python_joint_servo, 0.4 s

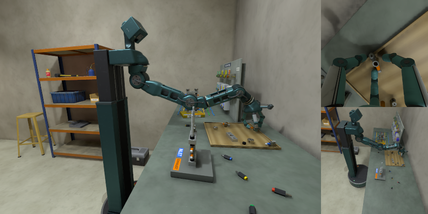R joints 2 61 50 17 -62 154, 764 9 29, 21 0 -98, -91 -37 -19, 44, tips 0 -31 153, 26 15 152, -26 15 153. Torso joints 543. Base. Camera 412 -929 342, -21 96 -20, 98 21 -3
arm.servo_j([0.029, 1.063, 0.867, 0.296, -1.084, 2.683])
arm.gripper.move(0.044)
arm.move_thumb(0.000, -0.031, 0.153)
arm.move_index(0.026, 0.015, 0.152)
arm.move_middle(-0.026, 0.015, 0.153)
torso.move(0.543)
base.move(0.000, 0.000, 0.000)

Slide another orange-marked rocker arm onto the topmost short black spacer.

arm.servo_j([0.029, 1.062, 0.866, 0.296, -1.081, 2.682])
arm.gripper.move(0.019)
arm.move_thumb(0.000, -0.016, 0.153)
arm.move_index(0.016, 0.009, 0.152)
arm.move_middle(-0.014, 0.009, 0.153)
